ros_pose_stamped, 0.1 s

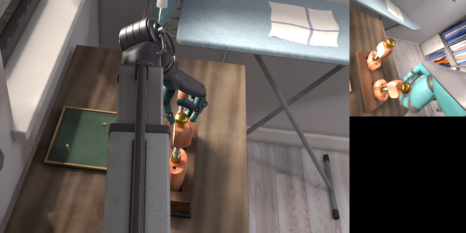R 653 25 273, -24 -5 -97, 57 -82 -10, 34, tips 14 24 121, 24 73 123, 6 72 123, -8 28 65, -17 31 56. Base. Camera -167 -30 1053, 72 6 -69, 17 -98 9
pose: {position: {x: 0.6527, y: 0.0247, z: 0.2733}, orientation: {x: -0.945, y: -0.304, z: 0.122, w: 0.013}}
gripper: {position: 0.0338}
thumb: {thumb_x: 0.0140, thumb_y: 0.0237, thumb_z: 0.1215}
index: {index_x: 0.0237, index_y: 0.0727, index_z: 0.1227}
middle: {middle_x: 0.0062, middle_y: 0.0722, middle_z: 0.1229}
ring: {ring_x: -0.0077, ring_y: 0.0278, ring_z: 0.0649}
little: {little_x: -0.0165, little_y: 0.0306, little_z: 0.0562}
base: {forward: 0.0000, left: 0.0000, turn_left: 0.000}

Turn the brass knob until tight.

pose: {position: {x: 0.6514, y: 0.0241, z: 0.2734}, orientation: {x: -0.845, y: -0.522, z: 0.119, w: -0.018}}
gripper: {position: 0.0360}
thumb: {thumb_x: 0.0145, thumb_y: 0.0221, thumb_z: 0.1215}
index: {index_x: 0.0237, index_y: 0.0733, index_z: 0.1227}
middle: {middle_x: 0.0062, middle_y: 0.0728, middle_z: 0.1229}
ring: {ring_x: -0.0082, ring_y: 0.0288, ring_z: 0.0702}
little: {little_x: -0.0176, little_y: 0.0311, little_z: 0.0639}
